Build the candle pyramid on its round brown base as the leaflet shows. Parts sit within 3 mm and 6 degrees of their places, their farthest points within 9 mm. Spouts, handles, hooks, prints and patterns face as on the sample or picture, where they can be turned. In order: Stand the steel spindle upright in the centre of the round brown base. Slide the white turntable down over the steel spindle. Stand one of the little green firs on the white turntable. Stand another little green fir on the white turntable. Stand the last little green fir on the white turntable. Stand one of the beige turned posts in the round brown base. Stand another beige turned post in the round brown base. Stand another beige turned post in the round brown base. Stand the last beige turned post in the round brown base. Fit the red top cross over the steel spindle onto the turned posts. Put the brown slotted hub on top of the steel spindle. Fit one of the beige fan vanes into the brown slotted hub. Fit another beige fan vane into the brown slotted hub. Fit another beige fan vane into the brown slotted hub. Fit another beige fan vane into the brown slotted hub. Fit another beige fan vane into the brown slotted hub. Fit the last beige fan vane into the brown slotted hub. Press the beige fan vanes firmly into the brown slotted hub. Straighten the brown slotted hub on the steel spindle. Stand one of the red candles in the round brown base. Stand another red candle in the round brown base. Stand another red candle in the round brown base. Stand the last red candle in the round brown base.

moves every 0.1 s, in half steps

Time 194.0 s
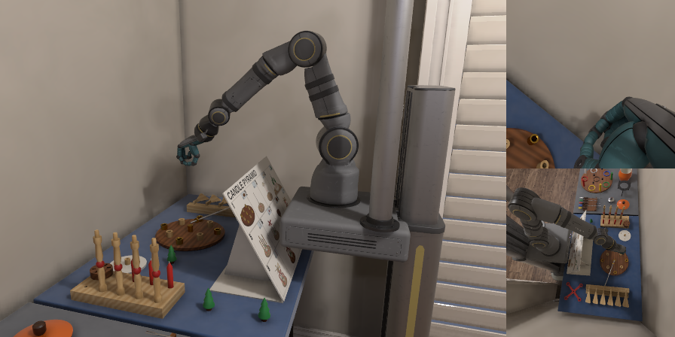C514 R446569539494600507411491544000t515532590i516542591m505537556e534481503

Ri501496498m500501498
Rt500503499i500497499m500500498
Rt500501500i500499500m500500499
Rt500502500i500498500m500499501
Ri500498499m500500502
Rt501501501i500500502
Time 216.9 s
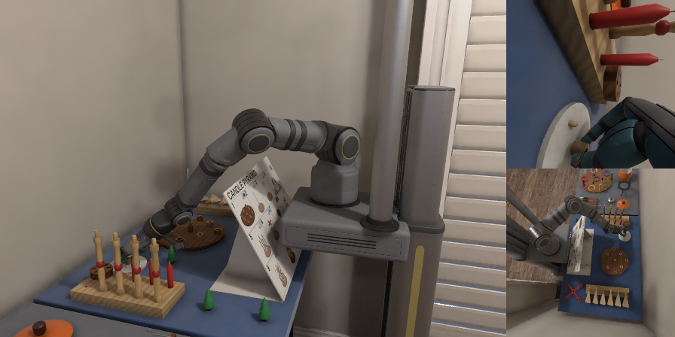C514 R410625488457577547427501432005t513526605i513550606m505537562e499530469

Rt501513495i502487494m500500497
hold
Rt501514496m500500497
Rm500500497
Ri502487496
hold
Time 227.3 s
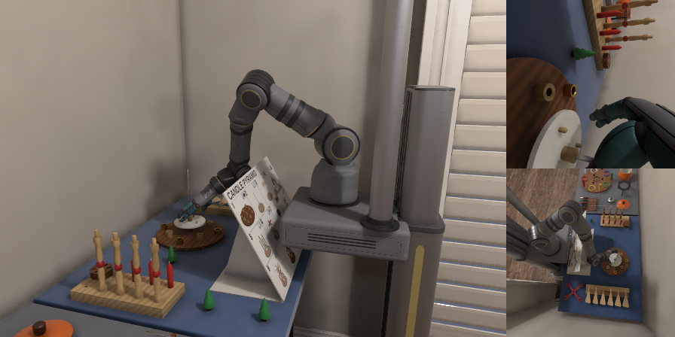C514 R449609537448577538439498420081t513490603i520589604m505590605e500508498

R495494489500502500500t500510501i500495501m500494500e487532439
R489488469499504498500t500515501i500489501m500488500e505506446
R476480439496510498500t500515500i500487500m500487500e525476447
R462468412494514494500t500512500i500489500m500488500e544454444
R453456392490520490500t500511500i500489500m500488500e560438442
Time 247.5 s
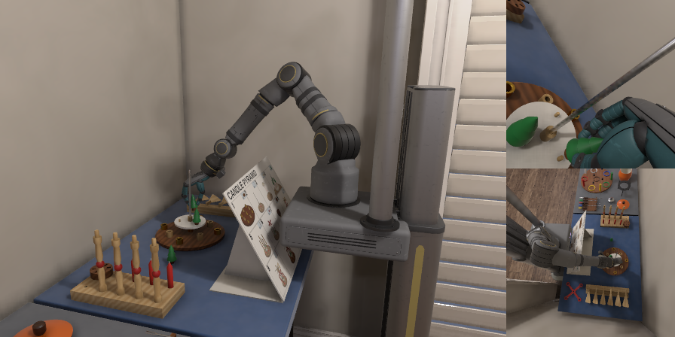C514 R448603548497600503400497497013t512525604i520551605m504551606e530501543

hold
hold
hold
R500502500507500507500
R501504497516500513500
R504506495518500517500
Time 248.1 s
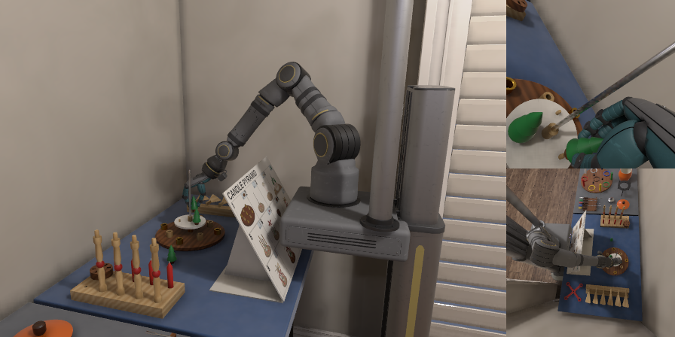C514 R449604548493599507400493496013t512525604i520551605m504551606e529500542

R504504495516500513500
R502502499511502509500t500520493
hold
R500500500501500502500
hold
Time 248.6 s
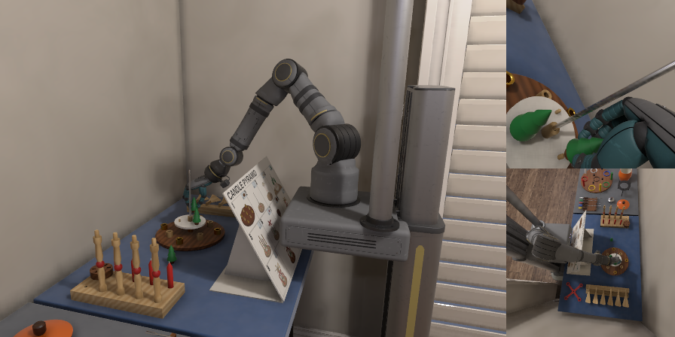C514 R449605547486598515401487496013t511525604i520551605m504551606e527499538

hold
R501506502
R501512502
R499518503
R498518504494500499500
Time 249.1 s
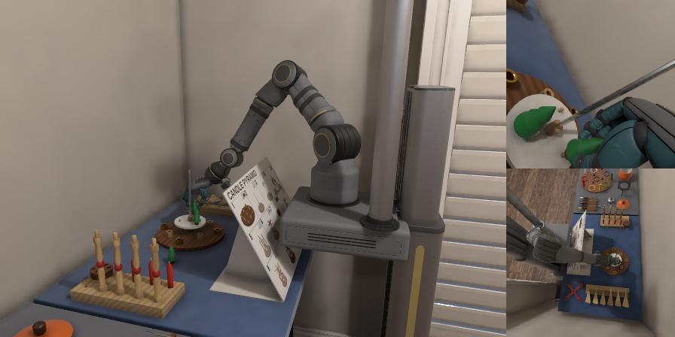C514 R449607547486598515401487496013t511525604i520551605m504551606e526500539

R496520505489500498500
R497518509483500497500
R497518507483500497500
R497514507484500498500
R498512504t504520493m501487494
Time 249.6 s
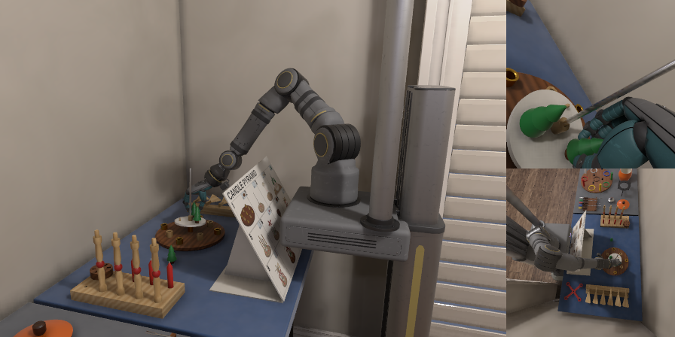C514 R448610548488599505401488497013t510525604i520551605m504551606e529506547

hold
hold
hold
R500502500t502516496i499493498m499490496
R500500500t501505499i499498500m500497499
Rt500499500i500501500m500501500
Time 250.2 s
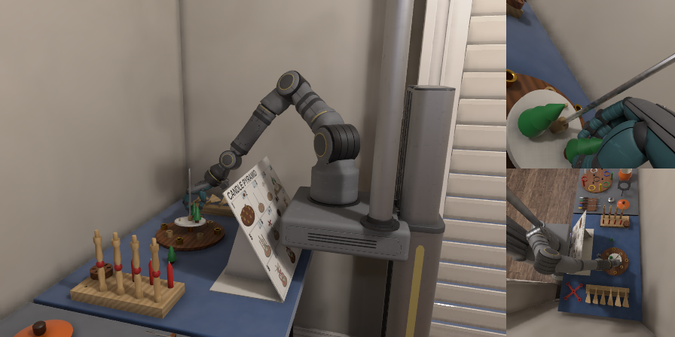C514 R448610549488599503401488497014t511525604i520551605m506552606e531507548

Rt500499500i500501500m500501500
Rt500498500i500502500m500502500
Rt500498500i500502500m500503500
Rt501495500i500506500m500507499
Rt502490500i500512500m500511499
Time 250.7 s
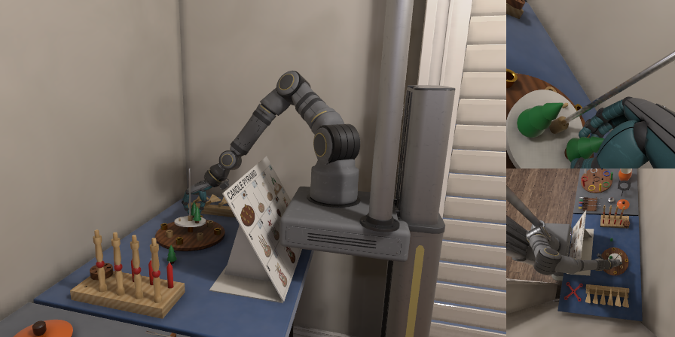C514 R448610549488599503401488497024t511520604i520556605m506557606e531508549

Rt502492500i500510500m500509499
Rt501496500i500505500m500505500
R500494500t501500500
R503478501t501500500i500501500m500501500
R504458499
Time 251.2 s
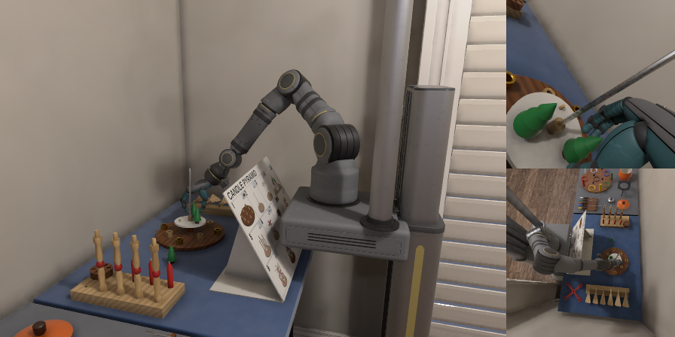C514 R448608549488599503401488497037t513514604i520564605m506564606e531507548

R507444500
R506434501
R501416509500496500500
R496396515499492498500
R494372516499486496500
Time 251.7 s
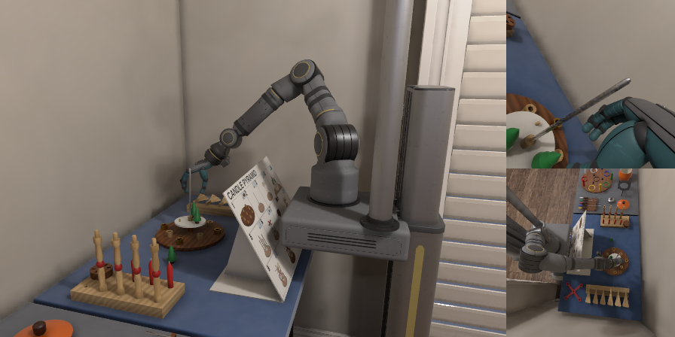C514 R449590551488599503401489495038t513514604i520565605m506565605e541499546

R492362506499482496500
R491374480498482497500e545486496
R490402453498482497500
R488450421498482497500
R485494396499480496500
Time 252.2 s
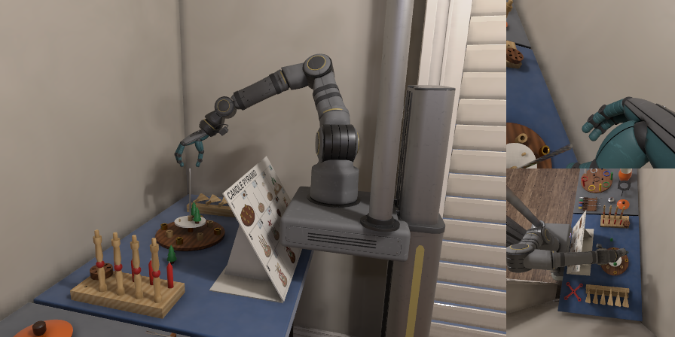C514 R447568541491600500402491480038t513514604i520565605m506565605e549495544

R483540379498478494500
R484570376498476494500
R483590379500476493500
R485600385501478494500
R484608390501478494500
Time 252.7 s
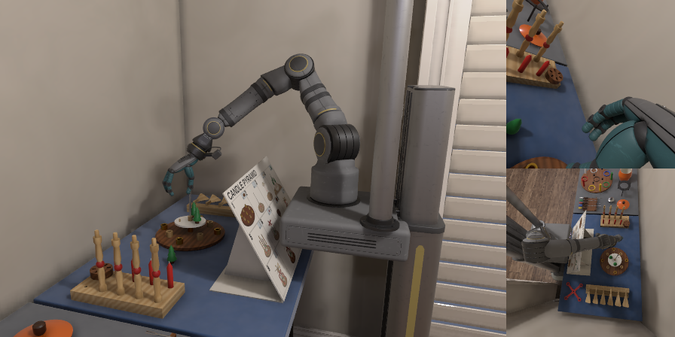C514 R443585514496600499407497463038t513514604i520565605m506565605e534495539

R484612397501480494500
R485608406501484494500
R487600417502488496500
R490576439502492499500
R494552463502494499500
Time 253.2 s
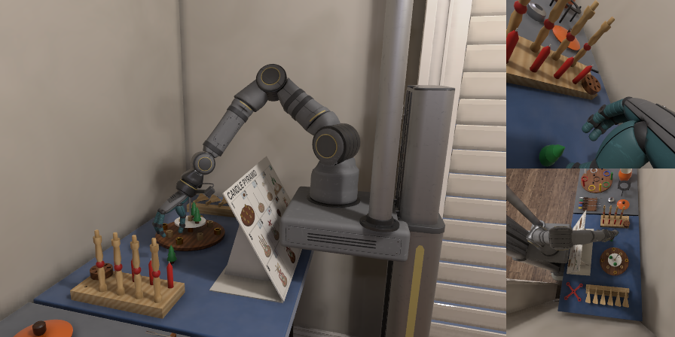C514 R440608495500600500412500453038t513514604i520565605m506565605e513503530

R496524483
hold
hold
hold
R501520502498500501500
R500540500
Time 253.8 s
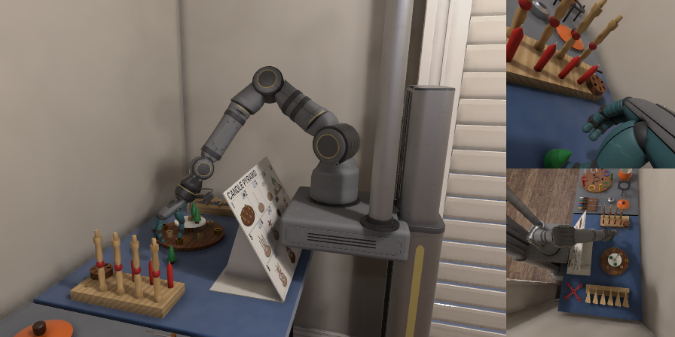C514 R440610494500600500412500453038t513514604i520565605m506565605e510505528

R500554500
R500554500
R501548502
R501540502
R498524501
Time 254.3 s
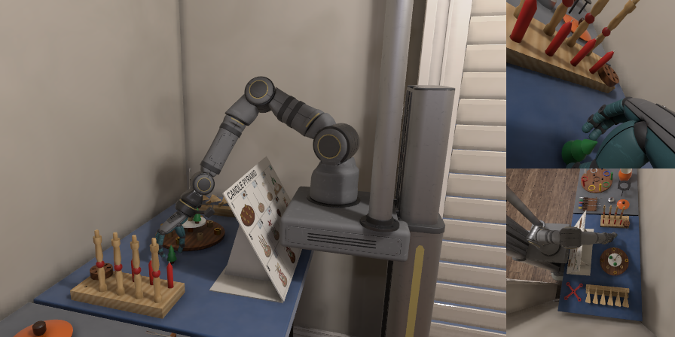C514 R440622494500600500412500453038t513514604i520565605m506565605e505512527

R500510500
hold
hold
hold
Rt500505500i500495500m500495500
hold
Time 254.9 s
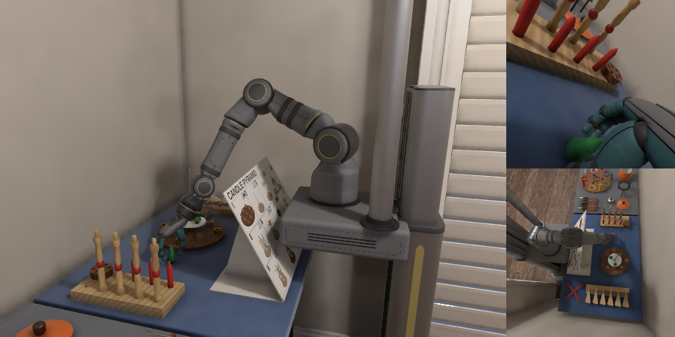C514 R440623493500600500412500453034t513516604i520562605m506563605e504513527

Rm500494500
Rt500504500i500496500m500494500
Rt500504500i500496500m500494500
Ri500496500m500494500
Rt499504500i500496500m500494500
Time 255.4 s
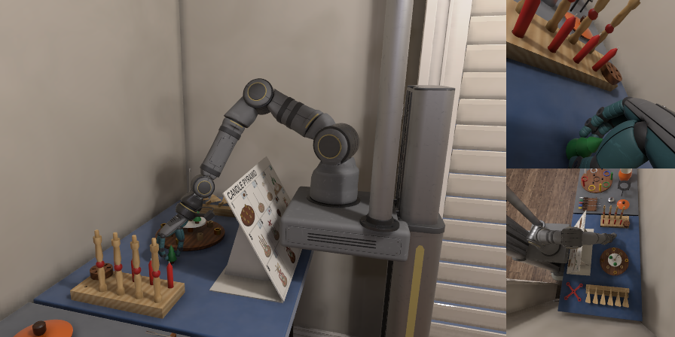C514 R440623493500600500412500453021t513522604i520556605m506554606e504513527

Rt499504500i500496500m500494500
Rt500504500i500496500m500496500
Rt500499500i500496500m499499499
Ri499495500
Rt500506499i499499500m499495498
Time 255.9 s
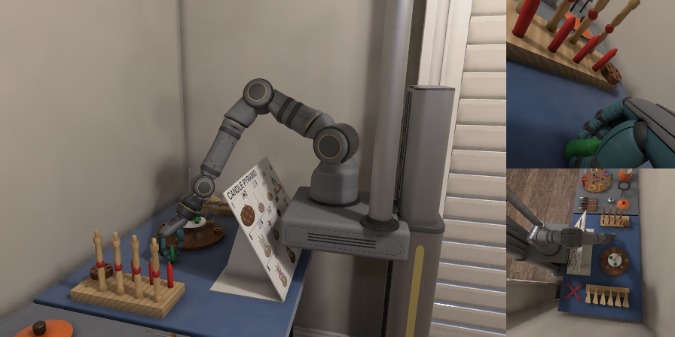C514 R440623493500600500412500453018t513521605i520551605m505552605e504513527

Rt501515496i499497498m500492497
Rt502519495i499496498m500491497
Ri499495498m500490496
Rt501516495
Ri499494498m499489495
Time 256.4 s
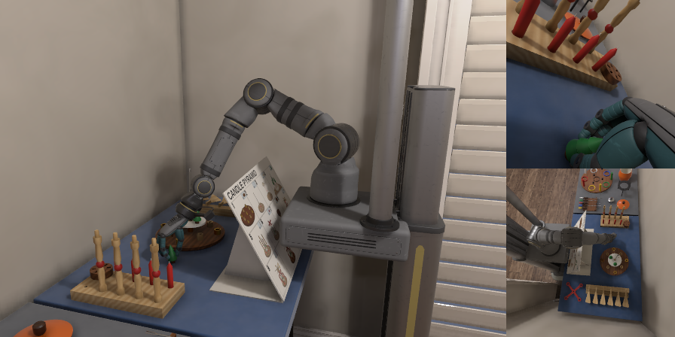C514 R440623494500600500412500453015t513525604i520552605m506552606e504513527

hold
hold
R498478504500504500500
R495454511499512498500
R492432520499530496500
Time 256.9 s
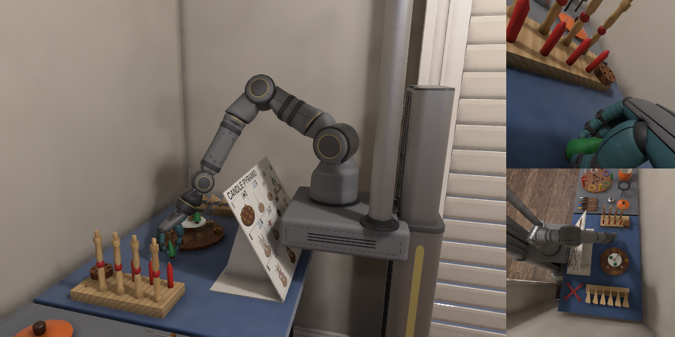C514 R440618495500600500410500457014t513525604i520551605m505552606e506510526

R487422528499546491500
R484422533498558489500
R483428538496564491500t500516495m500488494
R485436542496566491500t501518494i499493498m500487494
R484442544496568491500t501520493i499492497m499486493
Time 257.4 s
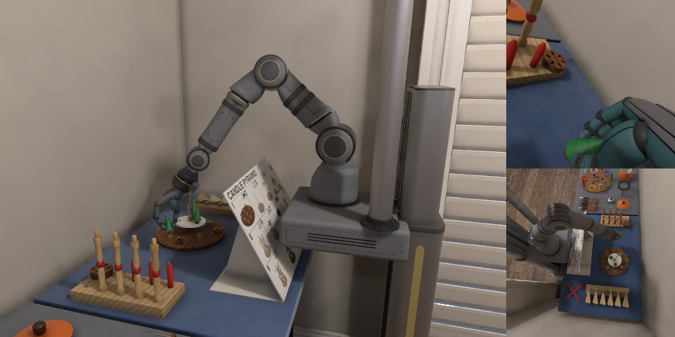C514 R436602502507600495400507502014t513525604i520551605m506552606e511496510

R488450549496568493500t501521493m498485493
R489460556498568497500
R494472559500568500500
R497482563503568501500
R500494568503568501500
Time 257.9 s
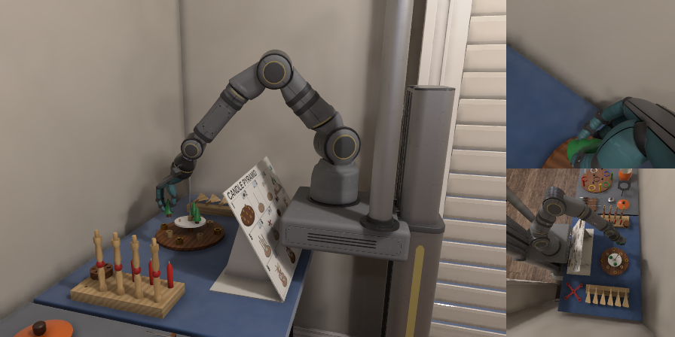C514 R435595515505599490416510553013t513526604i520550604m503551606e513494494

R505504572506566501500
R509512574508566502500
R512520574511566502500
R513528573510562500500
R513534569507554500500
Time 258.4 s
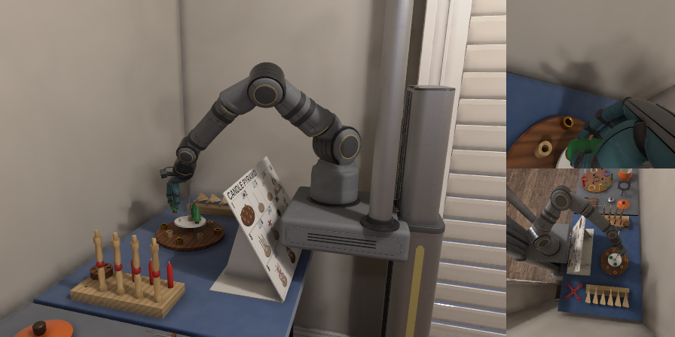C514 R437599531499600494453505588013t513526604i520550604m503551606e507503481

R511534553504540499500
R509530535503528501500
R504520517
hold
R501502502t500520493i498493498m502485492
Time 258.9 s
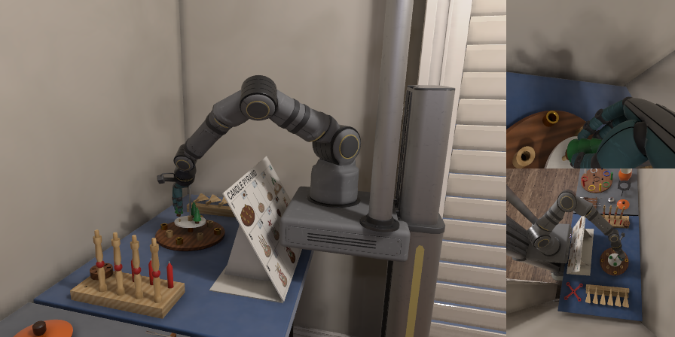C514 R438604537498600496468503595013t513526604i520550604m503551606e502511479

hold
hold
R500500500506500494500m498485493
R500500500511500488500e495516489
R499500498516500484500t504521492m497485492
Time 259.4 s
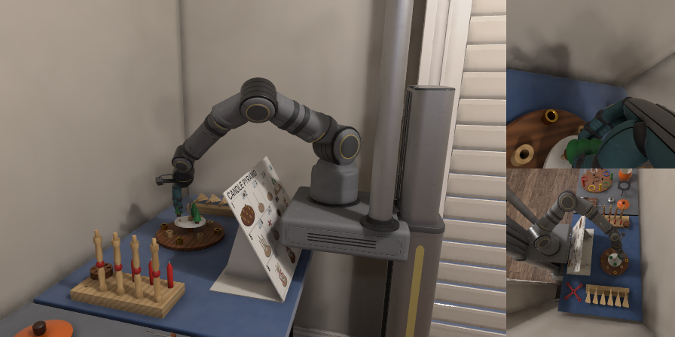C514 R438604537503600500468501595014t510525604i520551605m506552606e502512478

R500500500516500484500
R498500501514500488500
R498500501510500490500
R500500500506500494500
hold
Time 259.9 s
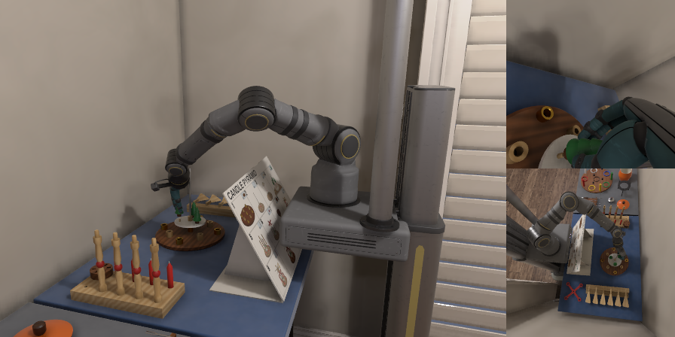C514 R438604537511599509467495594014t511525604i520551605m507552606e501517474

Rt504521493i499493498m497484492
hold
hold
hold
R502506503501500504500
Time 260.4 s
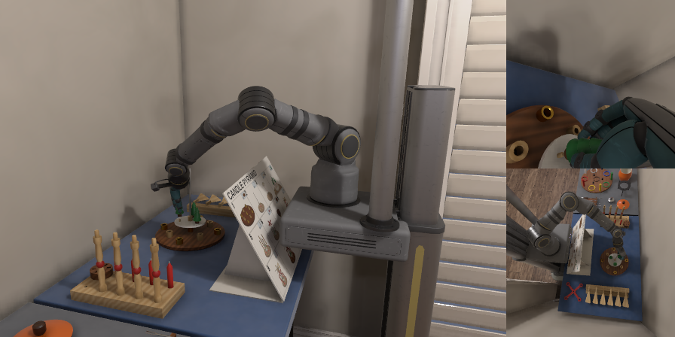C514 R438604537511599509467495594014t513525604i520551605m505551606e501517474

R502514503500500507500
R499520503
R498520501502500499500
R494520499506500491500
R493520497510500486500
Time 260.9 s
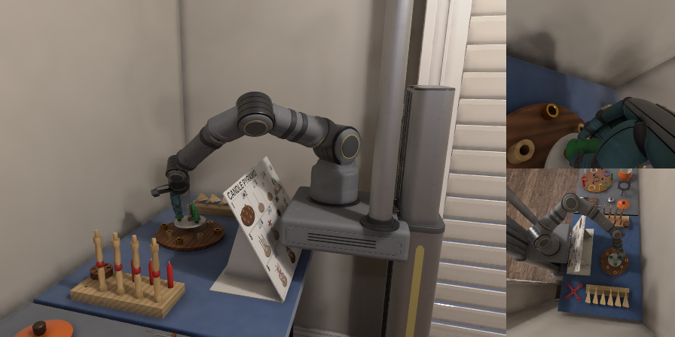C514 R438608537512599511467493594014t513525604i520551605m505551606e500520473

R493520497510500486500
R496518498508500487500
R499514498
hold
R501508502501500497500
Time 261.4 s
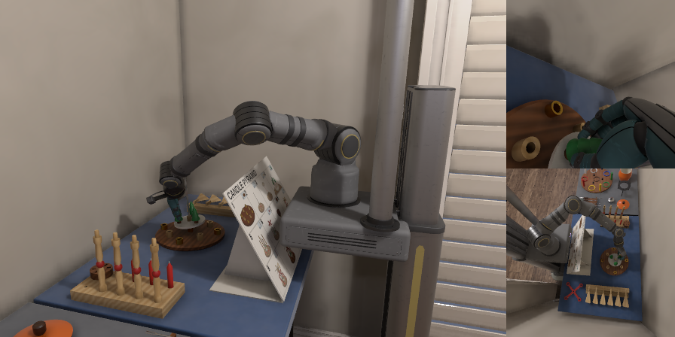C514 R437610536518597516467491594014t513525604i520551605m505551606e498526473

R501508502
hold
Rt501515495i499495498m500488494
R501504502t500505498i500498499m500496498
R501500502t500499500i500501500m500501500
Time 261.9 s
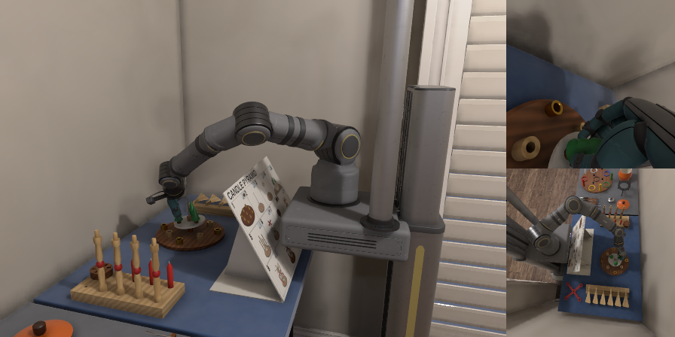C514 R437610536519597516467491594015t513524604i520551605m505552606e498526473

Rt500499500i500501500
R501500502501500502500t500498500i500502500m500502500
Rt500498500i500503500m500502500
Rt500495500i500506500m500507499
R499498503t500490500i500511500m500511499
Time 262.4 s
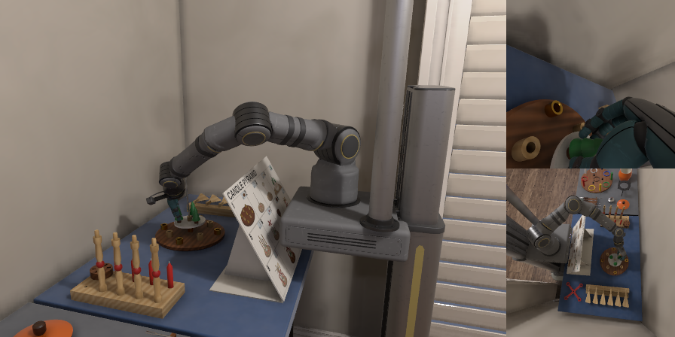C514 R437610536518597517467490594024t513520604i520557605m505557606e498526473

Rt500492500i500508500m500509499
Rt500496500m500505500
R501496502
R499484498t500501500
R495470496
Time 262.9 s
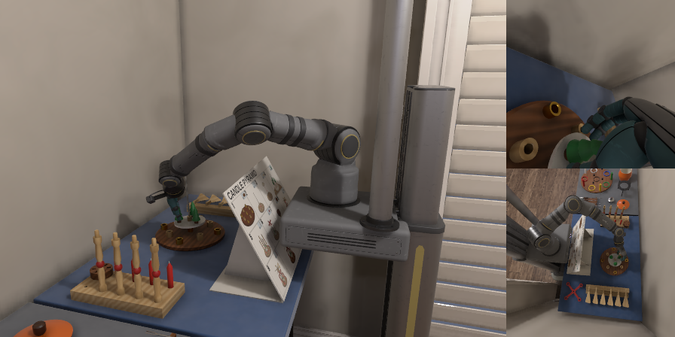C514 R437609536518597517467490594036t513515604i520563605m505564605e498525473

R494466494
R495472496
R497482499
hold
hold
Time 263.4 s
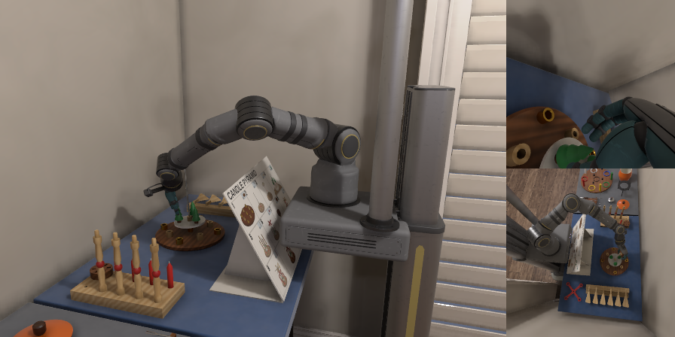C514 R436604536518597517467490594036t513515604i520563605m505564605e499522473

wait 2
Rt500497501i499504501m500496498
Rt500490502i497513502m499483489
Rt500481501i496518501m499477476
Rt500479498i495521498m500478463
Rt500484497i495514497m501488472
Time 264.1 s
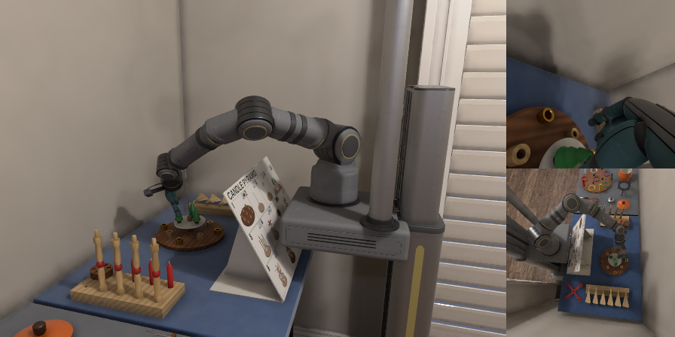C514 R436604536518597517467490594053t513495605i516584606m504538575e499522473

Rm501497484
Rm501498494
Rm500500495
R501498497t500503501i499497501
R498490479498498501500t500509501i499492501
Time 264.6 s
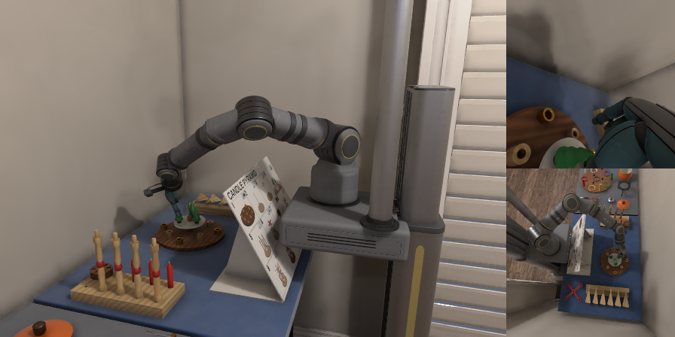C514 R436604535518597517467490594058t513491604i513586605m505537562e499522472

R492478457t500511501i500488501
R484462426497498502500t500513500i500488500
R478450404495496503500t500511500i500490500
R476440386493494504500t500511500i500489500
R477436380492494506500t500513500i500489500
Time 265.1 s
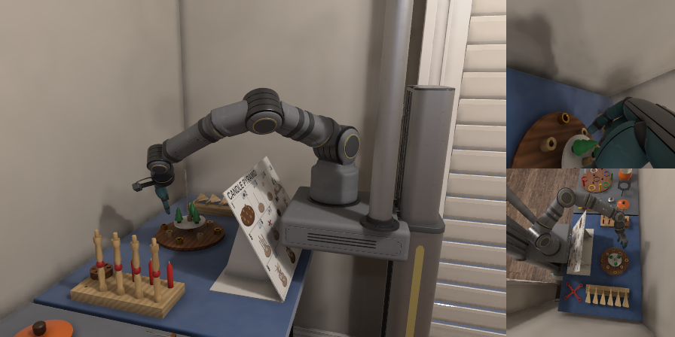C514 R431594515515598514464492593031t513509605i513568606m505537562e504518467

R484438376492494506500t500511500i500489500
R490442374492492506500t500510500i500492500
R499444370493492507500t500508500i500494500
R508446369491492508500t500503500i500496500
R517452368491492508500t500500499
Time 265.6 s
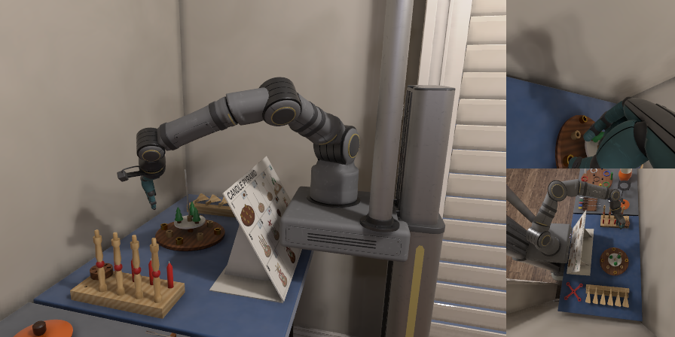C514 R430581485509599509459496591014t513521605i513558606m505537562e513512460

R524456368490492507500t500505498i500492498m500500499
R530462369490492507500t500502500i500499500m500500501
R537466369490494507500m500500501
R542472370493494507500m500500501
R546480372493494507500e544504468
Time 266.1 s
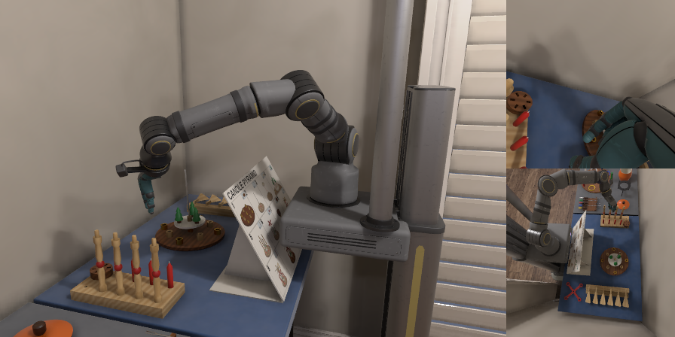C514 R438573455502600502454499589011t513523605i513556606m505537563e524508453

R544498386e535516469
R537512405495496503500
R525524437
R513528469
R505520489
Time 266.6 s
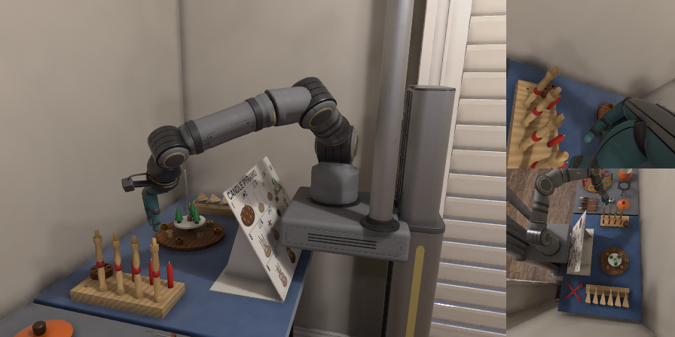C514 R444577438500600500452500588011t513523605i513556606m505537563e529511448

hold
hold
R499500503
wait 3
R498518501
R497536502500502500500
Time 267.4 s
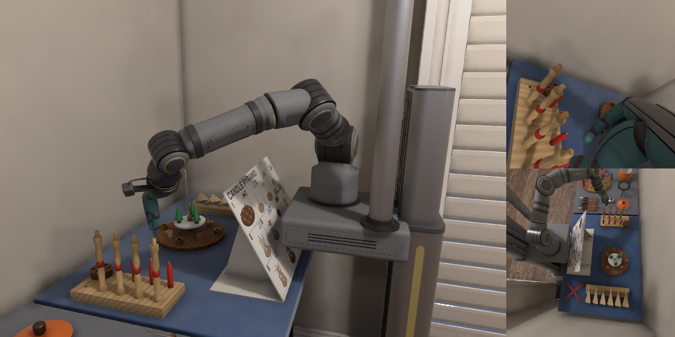C514 R444579437500600500452500588011t513523605i513556606m505537563e529512448

R497544502
R498538501
R500522500
R501510502
hold
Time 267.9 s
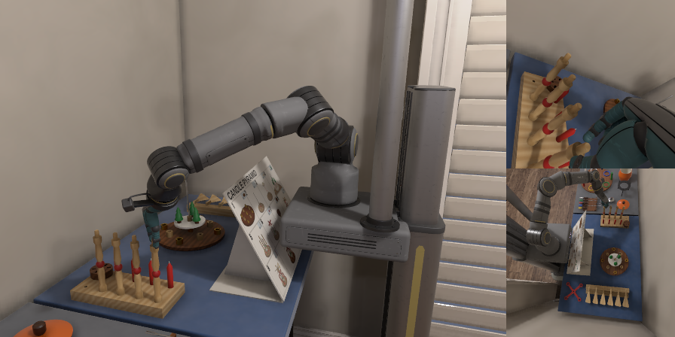C514 R444586437500600500453500588011t513523605i513556606m505537563e528516446

R499500503
hold
Rt500503500i500496500
Rt500506500i500494500
Ri500494500
Rt500505500i501493500
Rt500505500i501493500
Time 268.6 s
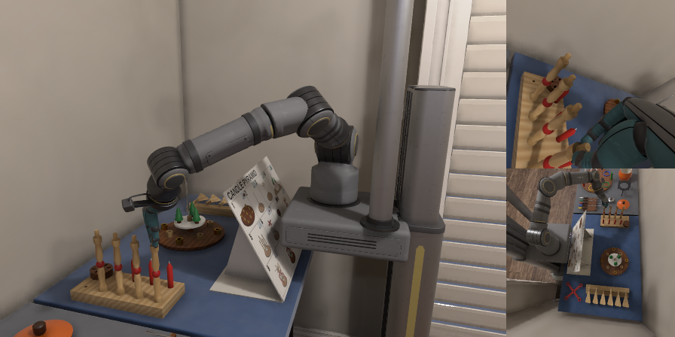C514 R444586437500600500453500588002t513528605i513549606m505537563e528516446

Rt500505500i501493500
Rt500502499i500496498
Rt500506498i501492497m500500498
Rt501508497i501493497m500500497
Rt501508497i501497498
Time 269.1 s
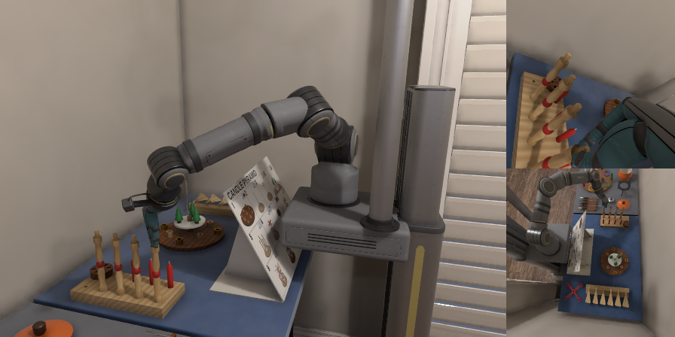C514 R444586437500600500453500588001t513527605i514544606m505537560e528516446

Rt501506498i500499499m500500497
Rm500500497
Ri500499499
Rt501508498i500499499
R499496503
R499480503
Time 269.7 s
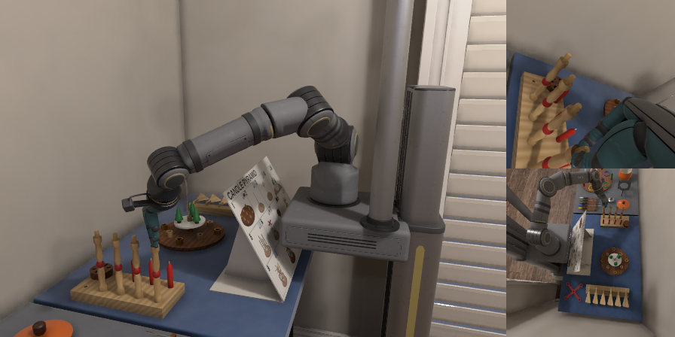C514 R444586437500600500453500588002t513526605i514545606m505537557e528516446

R499460503
R499436506500496500500
R497420514500492500500
R489408537500486500500
R477406562500482500500
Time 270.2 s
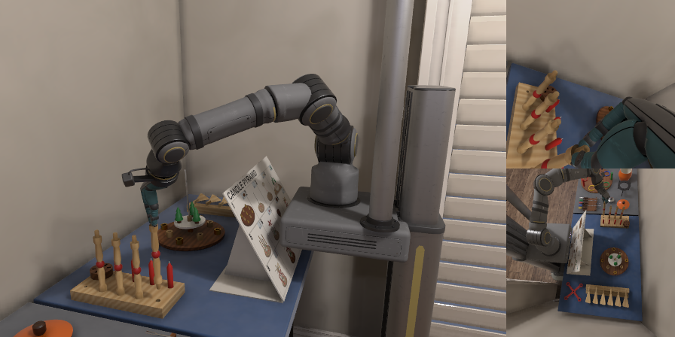C514 R443572440500600500449500586002t513527605i514545606m505537557e530508450

R461420592500478500500
R449442614500474500500
R445466629500468500500
R447482635501466502500
R451494637501464502500
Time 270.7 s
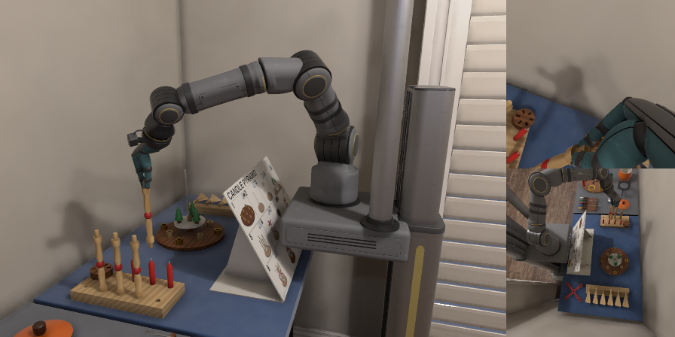C514 R433559464500600500431500573002t513527605i514545606m505537557e528496462

R456504638501464502500
R463510641501464502500
R469514644501466502500t501508498i500498498
R478516645500466500500t502509497i501497498m500500499
R485518645500468500500t501508498
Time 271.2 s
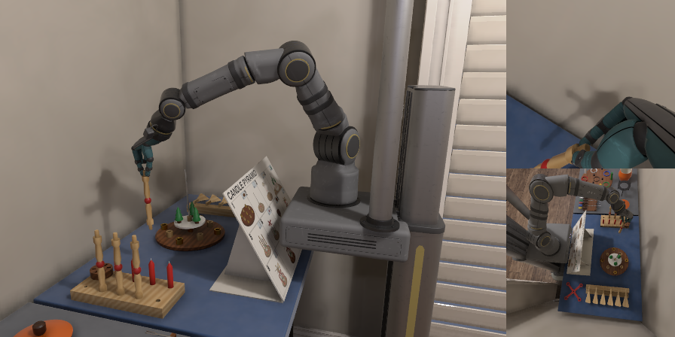C514 R424562496500600500414499551001t513528604i513547606m505537557e523490478

R495518646498468501500
R504520645498470501500i501493497m500500499
R514520645500472500500i501493498
R521522645500476500500t500504499i500495499
R532524643500478500500i500496499
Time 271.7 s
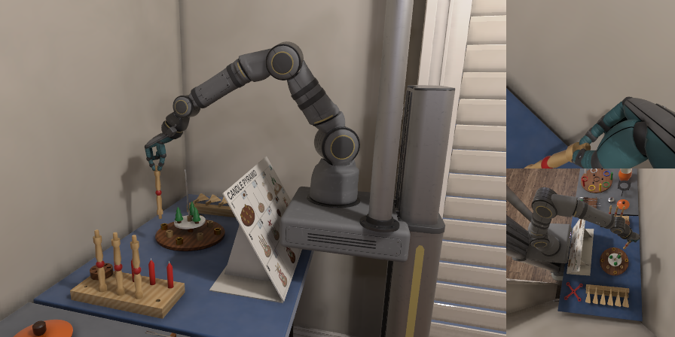C514 R425567528500600500405500530000t513529604i514548606m505537556e519488501

R543528638499482498500m500500501
R549534622500486500500
R547540601500492500500e508512562
R535540566500496500500
R520534537
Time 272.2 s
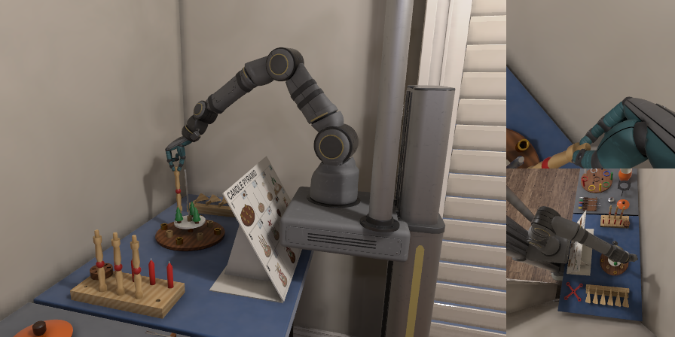C514 R435575553500600499402500521001t513529604i513548606m505537557e521490518

R509522513
hold
R501502502
hold
hold
